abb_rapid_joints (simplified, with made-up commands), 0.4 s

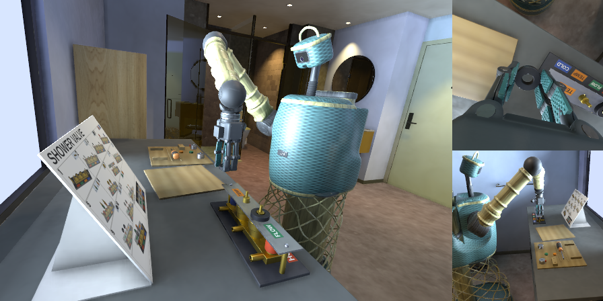R joints 137 12 54 108 -47 -61 74, 620 91 127, -1 -1 -100, 8 100 -1, 43. Torso joints 495. Base. Camera 1075 663 364, -60 -76 -25, -80 60 9
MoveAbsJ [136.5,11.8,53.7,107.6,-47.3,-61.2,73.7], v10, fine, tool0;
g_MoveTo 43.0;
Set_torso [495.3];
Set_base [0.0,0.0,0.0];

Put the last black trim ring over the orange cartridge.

MoveAbsJ [133.5,1.7,57.4,94.1,-43.2,-64.8,74.8], v300, fine, tool0;
g_MoveTo 39.5;
